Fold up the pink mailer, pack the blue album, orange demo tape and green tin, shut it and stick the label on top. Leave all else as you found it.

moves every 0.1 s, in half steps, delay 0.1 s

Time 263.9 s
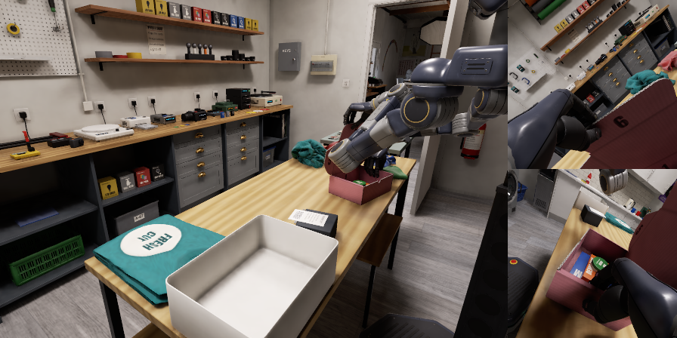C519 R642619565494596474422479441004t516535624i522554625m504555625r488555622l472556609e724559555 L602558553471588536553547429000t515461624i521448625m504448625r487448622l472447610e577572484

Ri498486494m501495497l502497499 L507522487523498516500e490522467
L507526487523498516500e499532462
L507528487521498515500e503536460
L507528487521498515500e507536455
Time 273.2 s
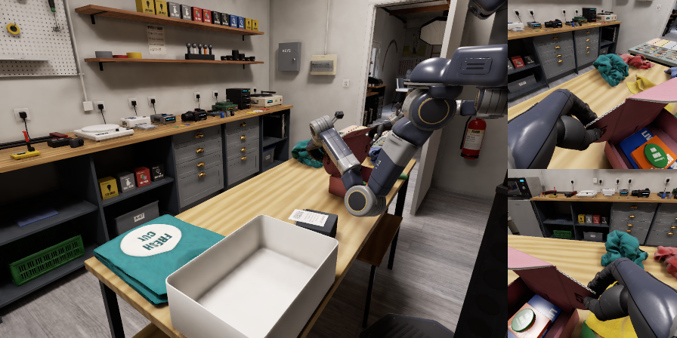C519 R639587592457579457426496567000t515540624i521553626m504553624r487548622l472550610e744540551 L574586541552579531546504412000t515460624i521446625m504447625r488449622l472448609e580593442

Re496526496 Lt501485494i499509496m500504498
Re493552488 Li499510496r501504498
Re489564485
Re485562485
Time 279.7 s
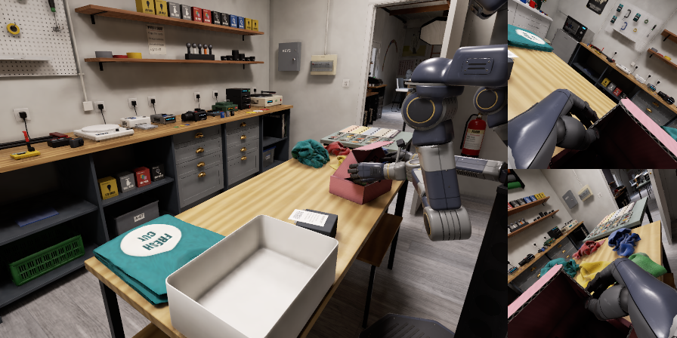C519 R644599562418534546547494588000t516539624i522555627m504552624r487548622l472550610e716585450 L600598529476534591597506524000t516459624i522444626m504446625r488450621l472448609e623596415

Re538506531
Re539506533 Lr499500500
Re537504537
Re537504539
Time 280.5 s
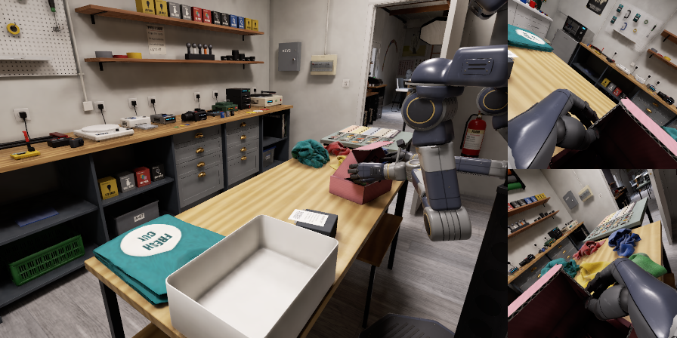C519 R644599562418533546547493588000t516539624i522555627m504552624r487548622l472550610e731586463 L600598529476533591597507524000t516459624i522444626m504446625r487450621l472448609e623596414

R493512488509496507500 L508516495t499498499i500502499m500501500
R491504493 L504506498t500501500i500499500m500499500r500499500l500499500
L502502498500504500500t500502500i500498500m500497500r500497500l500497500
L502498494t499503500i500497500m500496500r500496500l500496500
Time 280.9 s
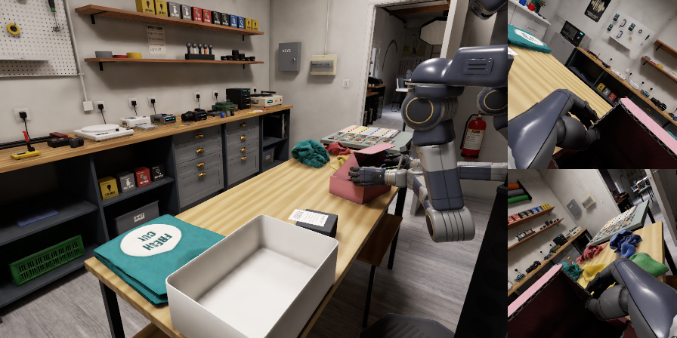C519 R645601561417527548547489587000t516539624i522555627m504552624r487548622l472550610e732586463 L601600528475526593597510524001t516461624i522442626m504445625r487450621l473448609e623595412

Rt498516493i498485493m501497498 L503490488t499506500i500496500m500495500r500492500l500494500
L501482480t499506500i499496499m500495500r500491500l500490500
L493470464t500512500i499490499m500490500r500485501l500486500
L484462451500502500500t500505500i499496500m500496500r500493501l500492500
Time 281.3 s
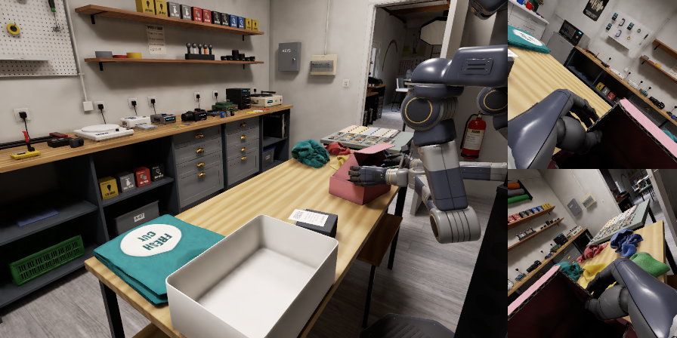C519 R644600561416526548547490588000t516539624i521554626m504552624r487548622l472550610e732586463 L601598525476526593597510522012t515466624i522437626m504439625r487442621l473441609e624594409

L472460446496504502500t500512500i500491500m500490500r500488501l500489500
L465460454488508507500t500516499i500486500m500484500r501484500l500483500
R502502502500500500500t499518493i499487495m500499500 L474462476481514509500t500523498i500478500m500482501r501477500l500476499
L492466497477518512500t500519500i500482500m500481500r500482500l500481498e517482483
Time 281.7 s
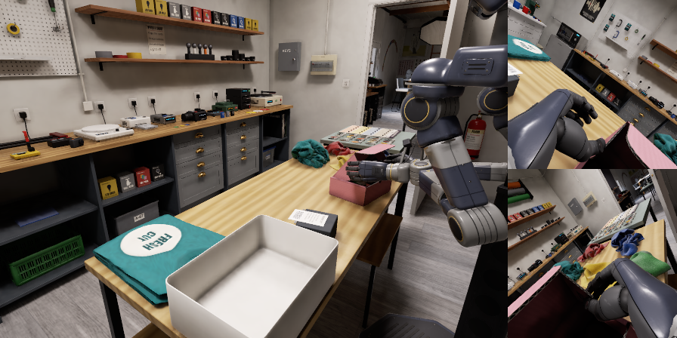C519 R644600561416526547546490588000t515538624i521553625m505551623r487548622l472550610e732586463 L596590515479530593598513518039t515481625i521426625m504427625r487427622l473425609e628586396

L496466506475520514500t500509500r500489500
L499464508473520514500
L499462508473520514500
L497462510473520514500
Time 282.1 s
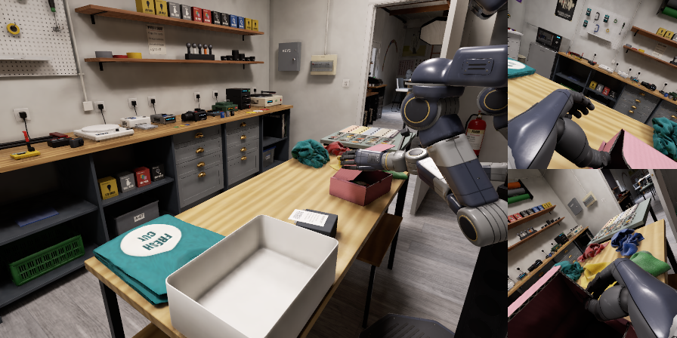C519 R644600561416526547546490588000t516538624i521553626m505551624r487548622l472550610e732586463 L595583515489546588597524500074t515499624i521409625m504409625r487408622l473409608e631584394

L499464510473520514500
L499464510473520514500
L499464510473520514500
L501464510473522514500
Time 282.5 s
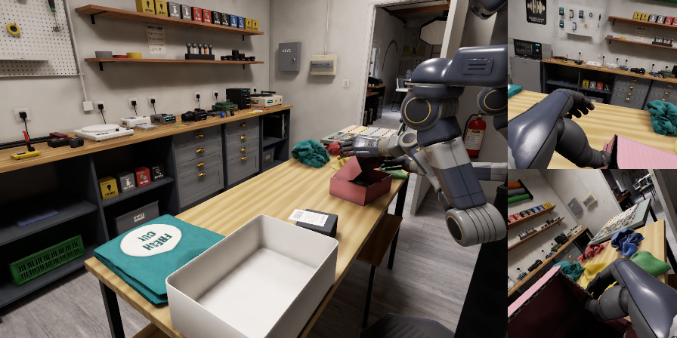C519 R644600561416526547546490588000t516538624i521553626m505551624r487548622l472550610e732586463 L595575517496562579593532480074t515498624i521408625m504408625r488408622l473409608e628590402

L501466510473522514500
L505466512473522514500t500506500i500494500m500494500r500494500l499493497
L511470517471522514500i500493500m500493500r500493500
L522478526471522514500t500505500i500495500l499493497
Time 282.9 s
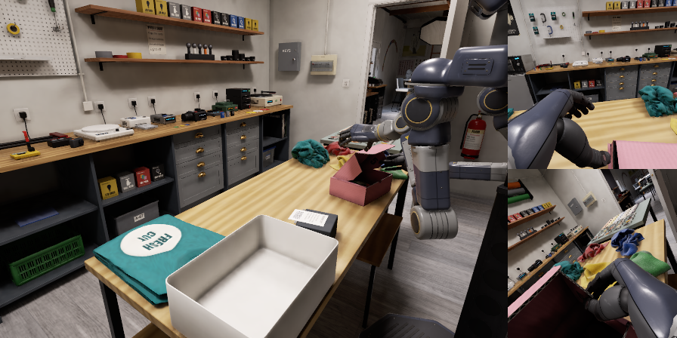C519 R644601561416526547546490588000t516538624i521553626m505551624r487548622l472550610e732586463 L596568519500576565584535459077t515500624i521407626m504407625r488407622l473408608e615599423

L537486541471520514500
L550492554473520514500
L556494558473520512500
L556494558473520512500
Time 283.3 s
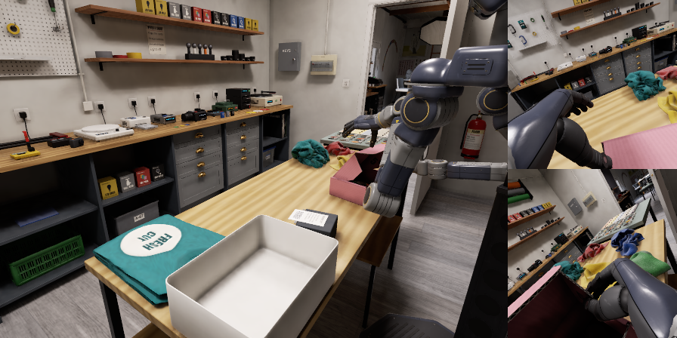C519 R644601561416526547546490588000t516538624i521553626m505551624r487548622l472550610e732586463 L603565527500588548572533439087t515505624i521402625m504402625r487401622l472402606e596596456

L556494558473520514500
L556494558475520514500e536462578
L558494558475520512500e570474559
L556502552477520512500e569478545
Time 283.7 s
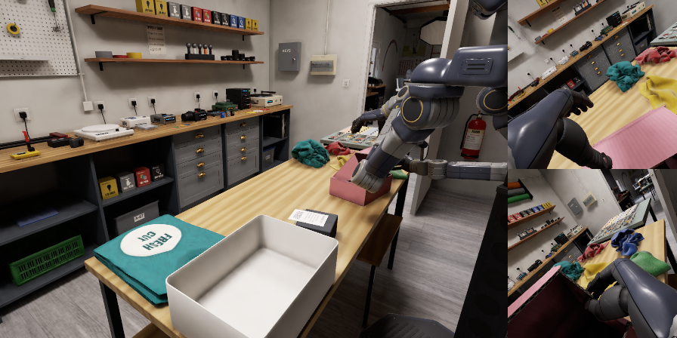C519 R644601561416526547546490588000t516538624i521553626m505551624r487548622l472550610e732586463 L616565539496596529558526423087t515505624i521402626m504402625r487401622l472402606e597586478

L543518539483516509500e540488523
L526532524490510505500
L511542509496504502500
L502546498
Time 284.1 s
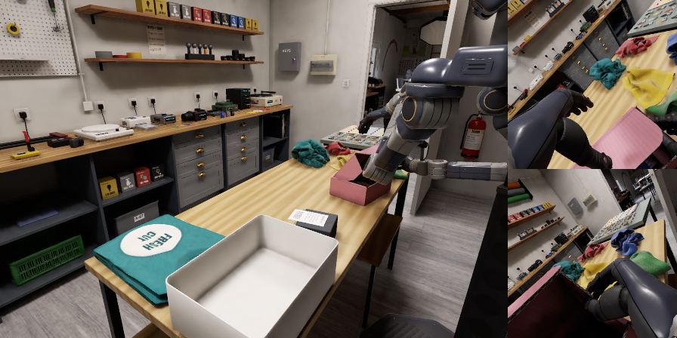C519 R644601561416526547546490588000t516538624i521553626m505551624r487548622l472550610e732586463 L625568548492598515547517413087t515505624i521402626m504402625r487401622l472402606e606583484

L500538494
L502530496
L500528498
R500500498 L498528500
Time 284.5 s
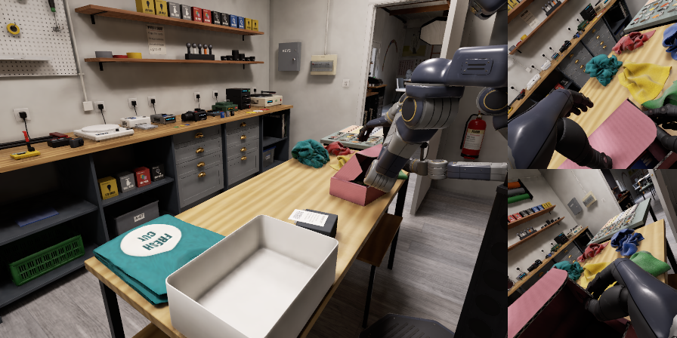C519 R644601561416526547546490588000t516538624i521553626m505551624r487548622l472550610e732586463 L626577548492599515546517413087t515504624i521402626m504402625r487401622l472402606e606587478

L496528502
L494524504
L496514500
hold
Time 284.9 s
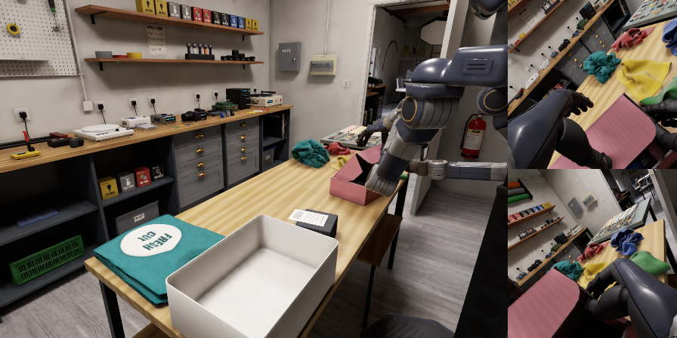C519 R644601561416526547546490588000t515538624i521553626m505551624r487548622l472550610e732586463 L625583549492599515546517413087t515505624i521402626m504402625r487401622l472402606e605590474

Lt500501500
hold
Rt499512496i499492497
R500498498t500503499i500498499m500499500
R502498498t500499500i500501500m500501500r500501500l500501500
R502496498t500498500i500502500m500503500r500503500l500503500
Rt500497500i500504500m500504500r500504500l500504500
R502496496t500495500i500507500m500507501r500508500l500506500 Lt500499500
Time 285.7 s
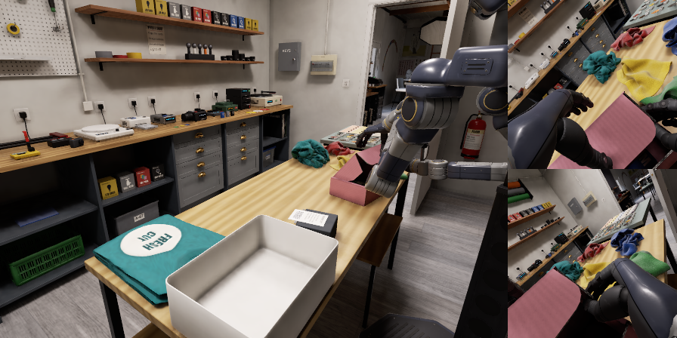C519 R644601561416526547546490588002t515536624i521554626m505552624r487549622l472551610e732585463 L625583549492599515547517413088t515505624i521402626m504402625r487401622l472402606e605590473

R504496496t500492500i500510500m500509501r500516501l501511500
R504494494t500496500i500507500m500508501r500513500l500511500
R509486491t500498500l500506500
R521474488r500502499l500505500
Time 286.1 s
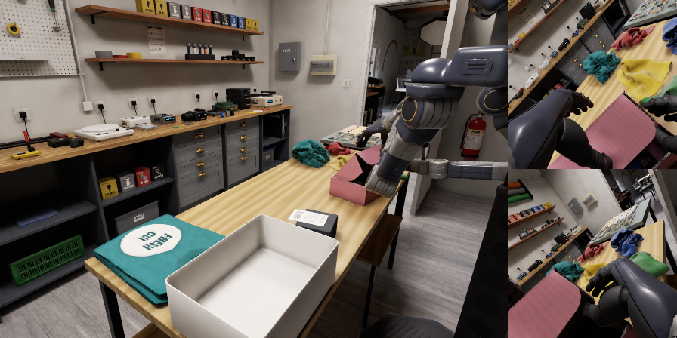C519 R645600560416526547546490588018t515529624i521563626m505562625r487563622l473562610e733585462 L625583549492599515547517413088t515505624i521402626m504402625r487401622l472402606e605590473

R540468495m499501500
R560474524
R565482543e497488480
R542490531t500504499e474500474
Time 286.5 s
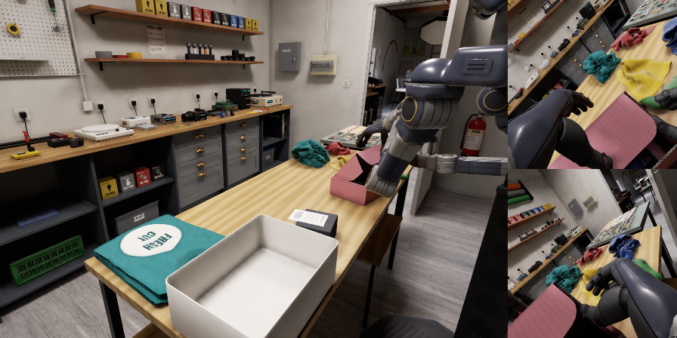C519 R653594561416527547546490588023t515526625i521564626m504564625r487565621l472566610e736580458 L625583548492599515547517413088t516505624i521402626m504402625r487401622l472402606e605590473

Re455506467
Re451506467 Lt499498501
Re458504475
Re469502482 L500500498
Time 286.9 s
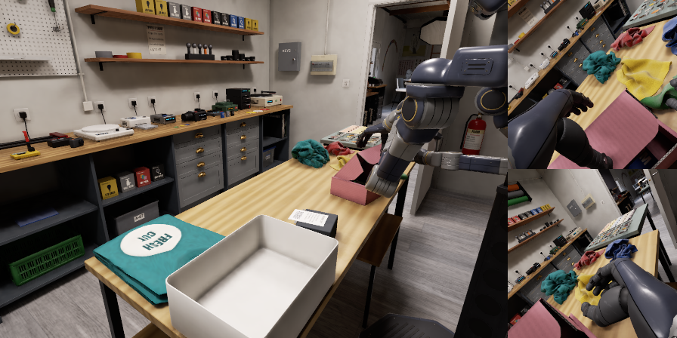C519 R658593565416526547546490588019t515530624i521564626m504564625r487565621l472567610e729581451 L625583549492599515547517413088t516505624i521402626m504402625r487401622l472402606e605590473

Rt500499500e479502489
Re485500493
Lt499498500
Re492500497
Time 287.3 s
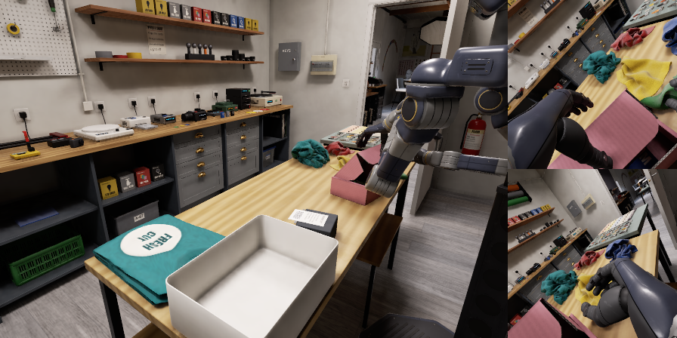C519 R658593565416526547546490588020t515529624i521564626m504564625r487565621l472567610e723581448 L625583549492599515547517413088t515505625i521402626m504402625r487401622l472402606e605590474

hold
Lt499498500
Re496500498
hold
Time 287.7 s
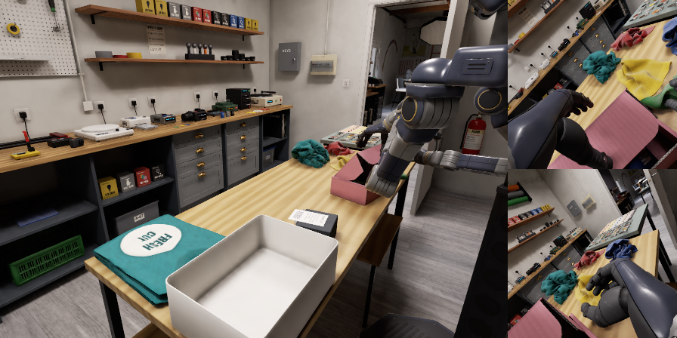C519 R658593565416526547546490588020t515529624i521564626m504564625r487565621l472567610e722581448 L625583549492599515547517413088t515505625i521402626m504402625r487401622l472402606e605590473

hold
Re496500498 Lt498498500
hold
hold
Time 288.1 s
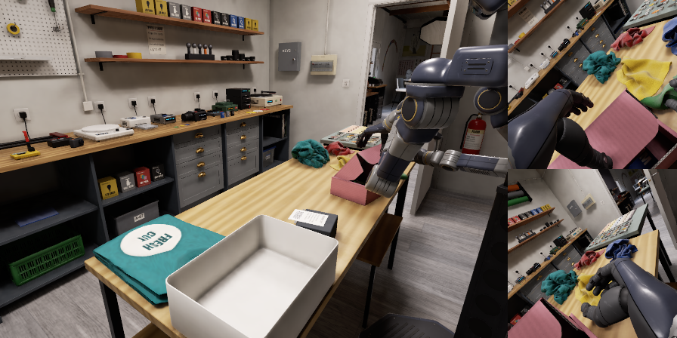C519 R658593565416526547546490588020t515529624i521564626m504564625r487565621l472567610e721581448 L625583549492599515547517413088t515505624i521402626m504402625r487401622l472402606e605590473

hold
hold
Re496502498
hold
hold
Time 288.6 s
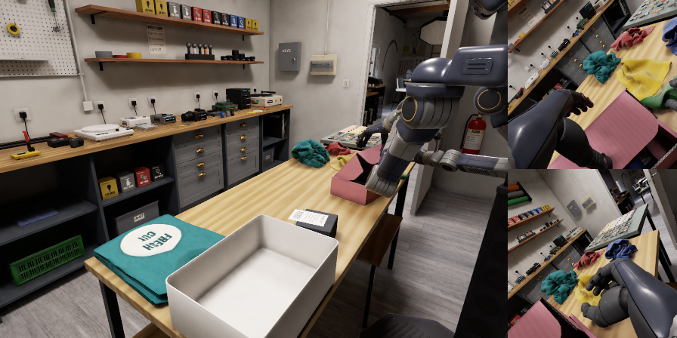C519 R658593565416526547546490588020t515529624i521564626m504564625r487565621l472567610e721581447 L625583549492599515547517413088t515505624i521402626m504402625r487401622l472402606e605590473

Re496500498
hold
hold
Lt499497501
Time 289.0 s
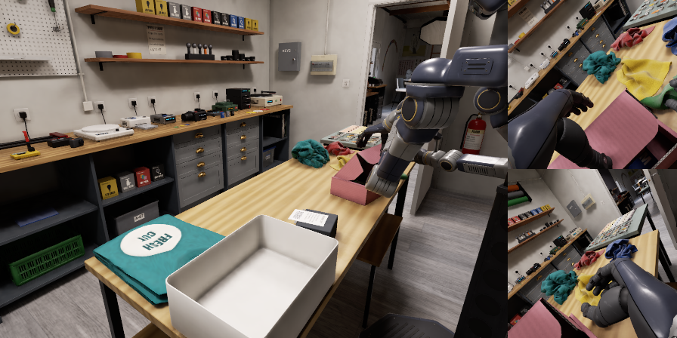C519 R658593565416526547546490588020t515529624i521564626m504564625r487565621l472567610e720581447 L625583549492599515547517413088t515505624i521402626m504402625r487401622l472402606e605590473

Re496500498
Re496500498
R499500508498496498500t500504500i500494499m500496500r500496500l500494500e499508512
R499500536493488488500
R493500567488476479500t500504500i500495500m500496500r500496500l500494499
R480498588484466473500t500504500i500496500m500495500r500495500l500494499
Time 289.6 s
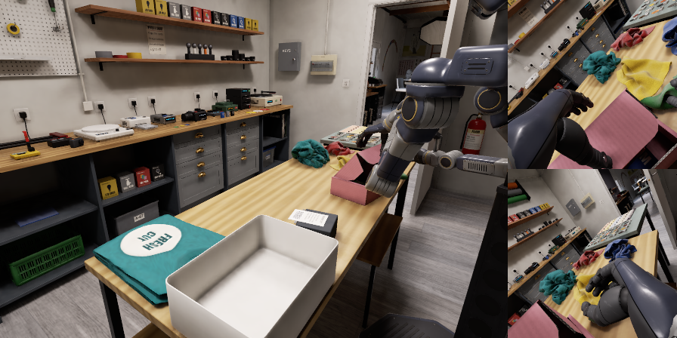C519 R659594568416529546546490588014t515531624i521560625m504561625r487562621l472562610e721582449 L625583549492599515547517413087t515504625i521402626m504402625r487401622l472402606e605590473

R474496588484468475500i500496500l500494500 Lt498499500
R480498578486476477500t499504500i500495500m500495500r500495500
R483500571488480477500t499504500i500496500m500495500r500495500l500496500
R483502565488480479500t500504500i500496500m500495500r500495500 Lt500498500
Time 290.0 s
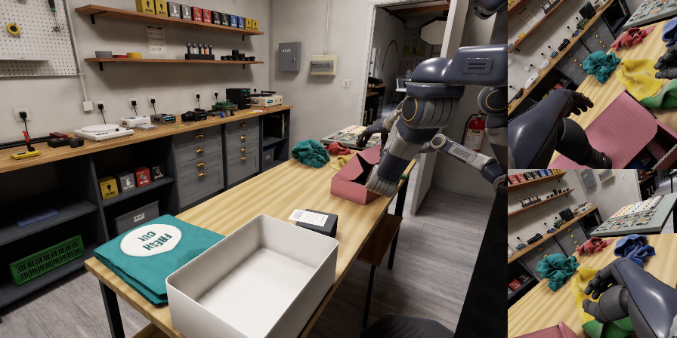C519 R656595586416549523523495597005t515535624i521555625m504556625r487557621l472556609e716596477 L625583549492599515547517413088t514505624i521402626m504402625r487401622l472402606e605590473

R483504563486478479500t500504500i500496500m500496500r500495500e346502612
R478502558486478479500t500504500e378482615
R474500550488478477500i500499500m501500500
R466500527488476475500t501505498i500496498m501498499
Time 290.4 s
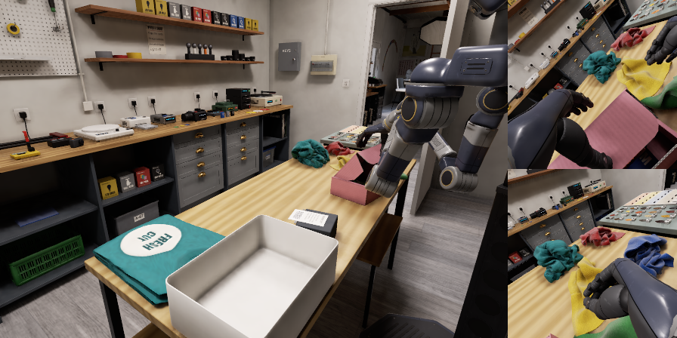C519 R652597599422562503507503600000t515540624i521551626m504551625r487551622l472553609e685598501 L625583549492599515547517413088t515505624i521402626m504402625r487401622l472402606e605590473

R462500507488476475500t501512495i499493497m500497498
R459502493486476477500t502515494i499491496m500495498
R457504487486476477500t501505499i499496499m500499500
R457506487486476477500t501502500i500497500
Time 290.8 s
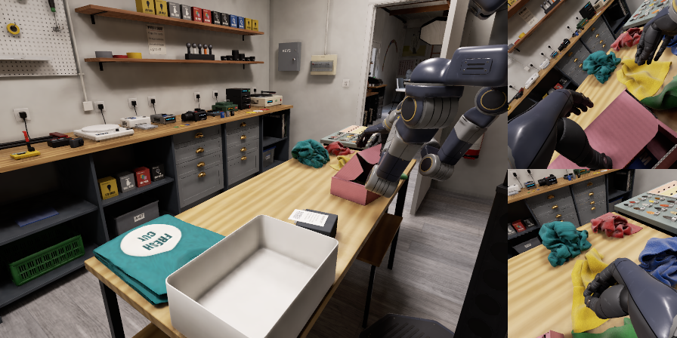C519 R644598602435574483489514598000t514543623i521551625m504549624r487551621l472553609e675592516 L625583549492599515547517413088t515505624i521402626m504402625r487401622l472402606e605590473

R455506487486476477500
R453504487488476477500
R453504487488476477500
R455506485486476477500t501503499i500499499
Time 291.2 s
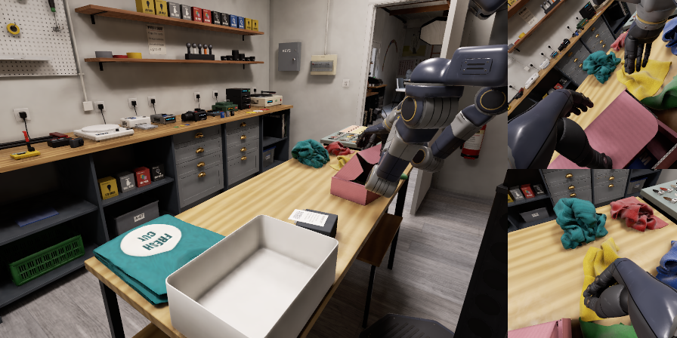C519 R635600599454581464475527593000t514541624i521550626m504550625r487551621l472553609e670586524 L625583549492599515547517413088t515505624i521402626m504402625r487401622l472402606e605590473

R455508485486478477500
R448514476488478479500 Lt499498501
R441522462491480481500
R458516469493488488500i500501500
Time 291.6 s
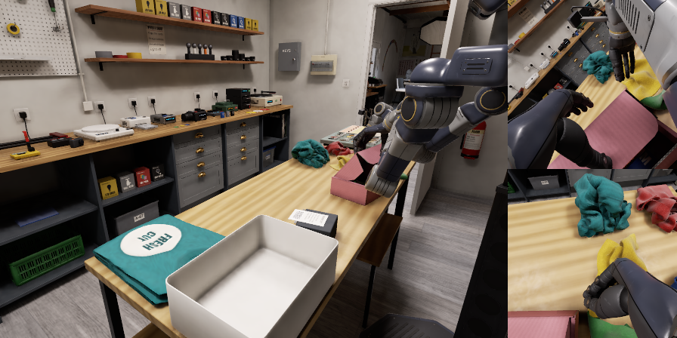C519 R626602595476583449465542584000t514540625i521549625m504549625r487551621l472553609e665580531 L625583549492599515547517413088t515505624i521402626m504402625r487401622l472402606e605590473

R483506485498496496500t501503499
hold
Lt499498500
hold
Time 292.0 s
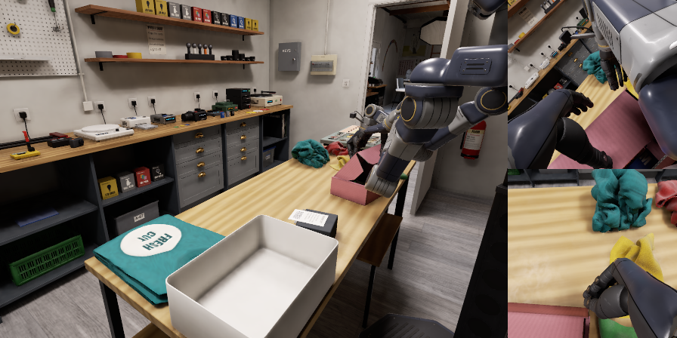C519 R620605591484582445463546581000t514540625i521549625m504549625r487551621l472553609e663579530 L625583549492599515547517413087t515504625i521402626m504402625r487401622l472402606e605590473

Rt500504498
hold
Lt499498500
Rt501505499
R498496498
R494492500502498500500
R486486501504496502500e501494508 Lt499499500
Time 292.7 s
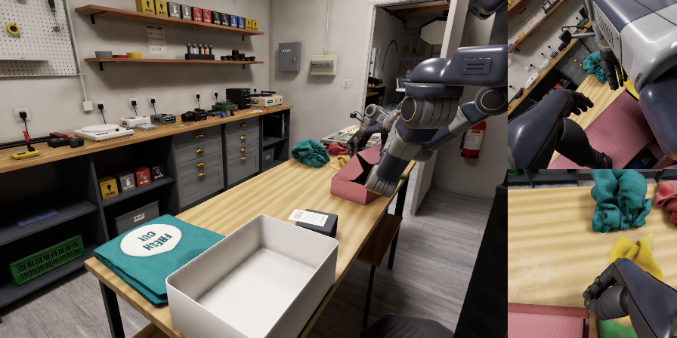C519 R620604591483582445463546581000t514540624i521549625m504549625r487551621l472553609e663579530 L625583549492599515547517413087t515504624i521402626m504402625r487401622l472402606e605590473

R478482502504496504500t501504498e505494514
R472476502506494506500e509494517
R466472500506494506500e510492521
R462470499506492506500e512490523
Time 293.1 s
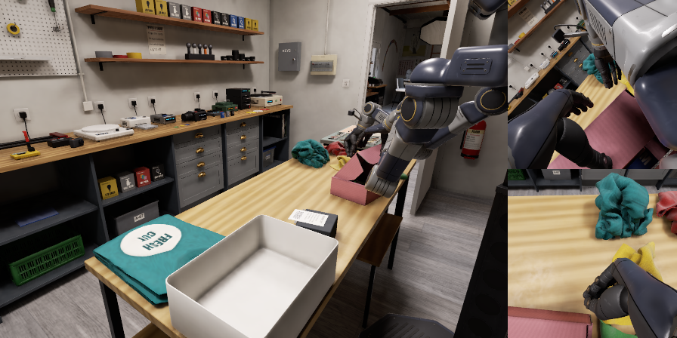C519 R616601592483584448459542581000t514540624i521549625m504549625r487551621l472553609e664577533 L625583549492599515547517413088t515505624i521402626m504402625r487401622l472402606e605590473

R460472497506492506500e514488525
R459474493506492506500e518486527
R461476491506490504500e520484531
R465482487504490502500e522482532
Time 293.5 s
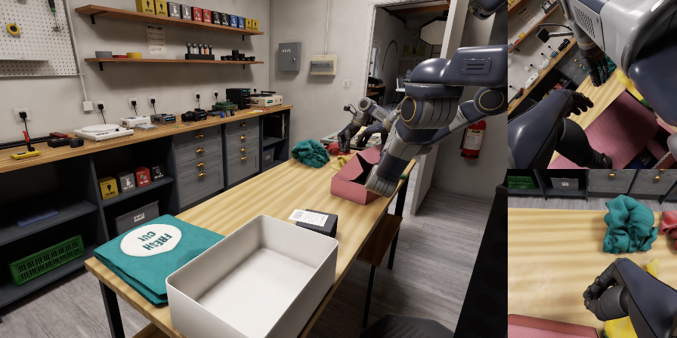C519 R607595592483586451453537580000t514540624i521549625m504549625r487551621l472553609e667575538 L625583549492599515547517413088t515505624i521402626m504402625r487401622l472402606e605590473

R469490484500492502500t500504499e524482532
R473498482498492500500e524480532
R481506481498494498500i501502500e526480532
R489514483496496496500e528480530
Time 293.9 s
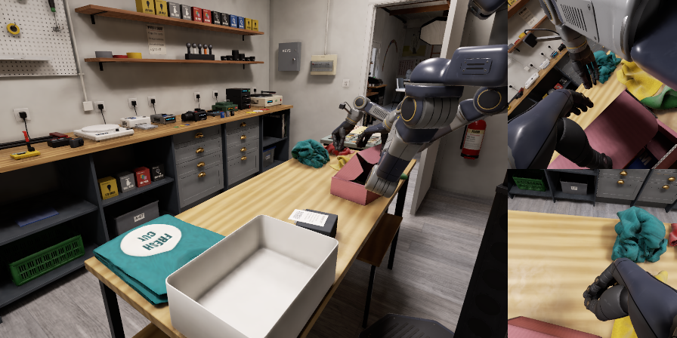C519 R600593590487586451447536577000t514539624i521549625m504549625r487551621l472553609e672571545 L625583549492599515547517413088t515505624i521402626m504402625r487401622l472402606e605590473

R499522484493498492500e528478530 Lt499498501
R505526486493500490500i500502500e528478526
R511530489493502490500i500502500e528478524
R516532493493504490500i500502500e528476524
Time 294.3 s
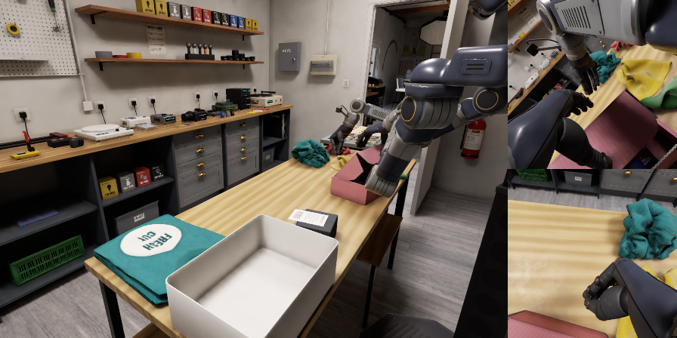C519 R599598586492584447448542574000t514540624i522548625m504549625r487551621l472553609e679567551 L625583549492599515547517413087t515505625i521402626m504402625r487401622l472402606e605590473

R522534494491506491500e526480520
R524532496493506490500e523482516
R524528496493506490500e519484515
R522524498495506492500e515486513
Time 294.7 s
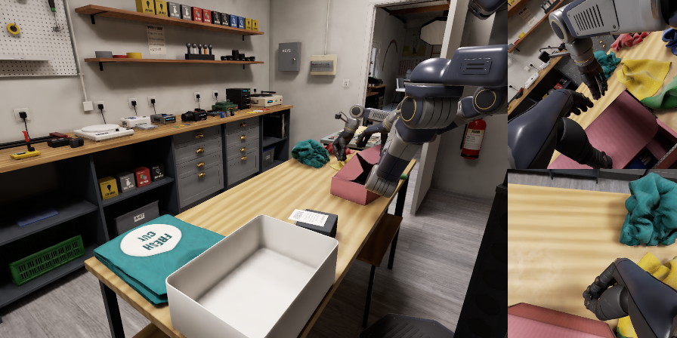C519 R603605585496582442454550573000t514540624i522549625m504549625r487551621l472553609e685562556 L625583549492599515547517413087t515505625i521402626m504402625r487401622l472402606e605590473

R518520499496506494500e511488509 Lt500498500
R514514501496504496500e506490506
R508508499498502496500e500494502
R504502498e500496502 Lt500499500
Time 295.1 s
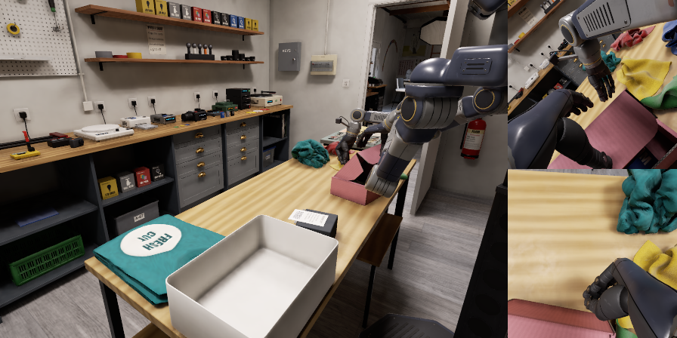C519 R608610585497579439459555573000t514540624i522549625m504549625r487551621l472553609e688560558 L625583549492599515547517413087t515504625i521402626m504402625r487401622l472402606e605590473

hold
hold
hold
R500518472
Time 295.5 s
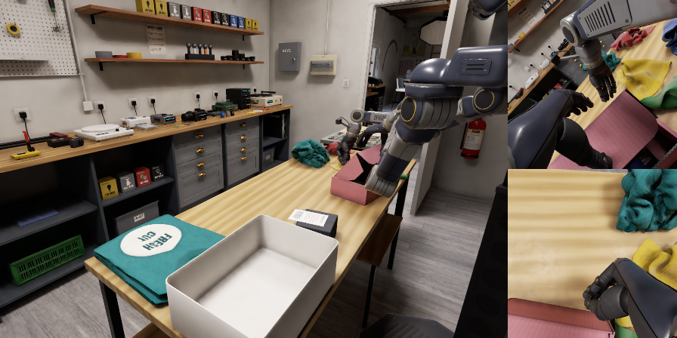C519 R608610585498579439460555573000t514540624i522549625m504549625r487551621l472553609e688560558 L625583549492599515547517413088t515505624i521402626m504402625r487401622l472402606e605590473

R498536448502500500500
R501532454
R502518472 Lt499498500
R503512480
